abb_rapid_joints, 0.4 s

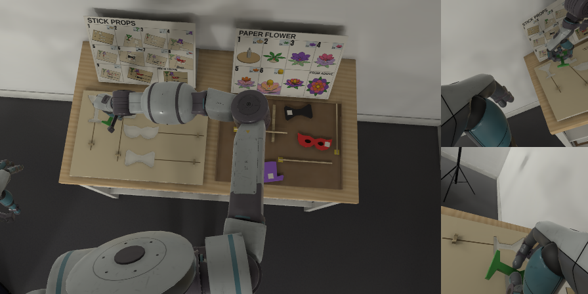R joints 104 18 -102 93 60 -46 37, 698 182 71, -3 -3 -100, 63 78 -4, 1, tips 24 42 134, 27 70 136, 8 55 80. L joints 67 124 -59 144 70 -35 43, 404 465 271, 0 1 -100, -100 0 0, 119, tips 21 14 152, 30 -130 154, 6 -130 154. Torso joints 479. Base. Camera 162 -167 1504, 23 -4 -97, -13 -99 1
T_ROB_R: MoveAbsJ [104.5,17.8,-101.5,93.3,60.4,-46.4,36.7], vmax, fine, tool0;
T_ROB_R: g_MoveTo 0.6;
T_ROB_R: Set_thumb [24.1,41.5,133.8];
T_ROB_R: Set_index [27.4,69.8,135.7];
T_ROB_R: Set_middle [8.4,55.2,79.5];
T_ROB_L: MoveAbsJ [67.2,123.8,-58.5,143.8,70.2,-34.8,43.4], vmax, fine, tool0;
T_ROB_L: g_MoveTo 119.0;
T_ROB_L: Set_thumb [21.4,13.5,151.9];
T_ROB_L: Set_index [29.9,-129.6,153.6];
T_ROB_L: Set_middle [5.8,-130.1,154.5];
Set_torso [478.5];
Set_base [0.0,0.0,0.0];

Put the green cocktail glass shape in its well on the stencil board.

T_ROB_R: MoveAbsJ [102.1,7.9,-99.0,74.6,84.2,-41.7,-2.6], vmax, fine, tool0;
T_ROB_R: g_MoveTo 0.0;
T_ROB_R: Set_thumb [25.8,51.2,129.4];
T_ROB_R: Set_index [29.2,61.5,131.5];
T_ROB_R: Set_middle [8.4,55.2,79.4];
T_ROB_L: MoveAbsJ [67.3,123.8,-58.6,143.9,70.2,-34.7,43.5], vmax, fine, tool0;
Set_base [-0.1,0.0,0.0];
